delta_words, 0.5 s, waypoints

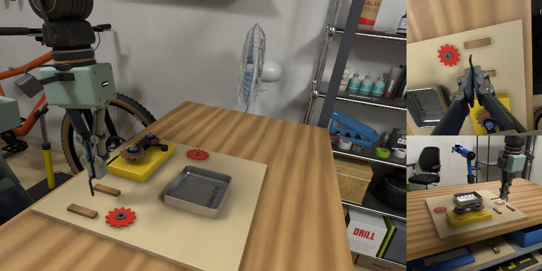R -167 284 456, 15 99 -5, -95 16 26, 2. Base. Camera 372, 4 41 91, 100 -10 0

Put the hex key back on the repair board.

R left 4 down 10 near 18 cw 3 tipright 1 close 2 B500500500
